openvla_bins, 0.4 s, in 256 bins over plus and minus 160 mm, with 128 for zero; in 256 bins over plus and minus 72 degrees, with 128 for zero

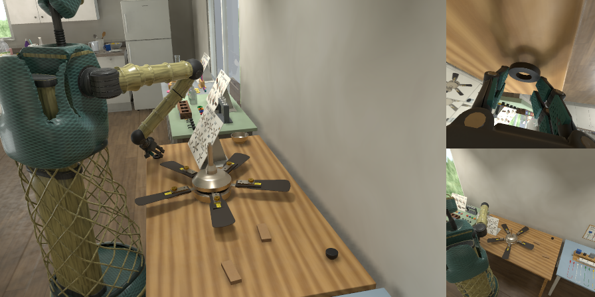R -402 24 2320, 29 37 88, -92 -12 36, 53. Base. Camera 1708, -4 -92 -39

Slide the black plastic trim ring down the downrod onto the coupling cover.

172 100 81 127 97 114 95 128 128 128
